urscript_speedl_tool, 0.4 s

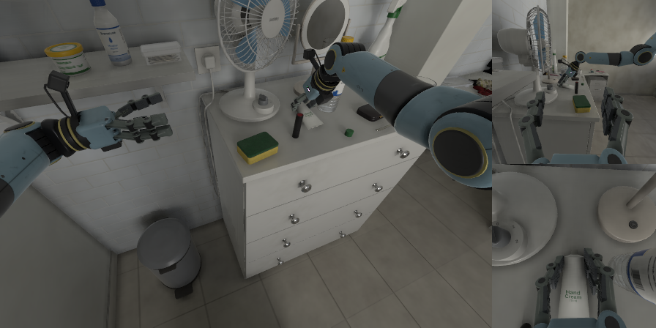R 178 361 614, -18 82 55, 92 -7 40, 36. L -167 227 372, 92 -8 39, 39 0 -92, 92. Head -21 46. Camera 1334, 0 72 69, 100 0 0

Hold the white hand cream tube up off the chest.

speedl(in_tool([0.057, -0.015, -0.103, 0.16, 0.02, -0.04]), a=5) # right
rq_move(255) # right
speedl(in_tool([0.007, 0.026, -0.014, -0.06, 0.11, -0.24]), a=5) # left
rq_move(72) # left
set_head([0.00, 0.00])
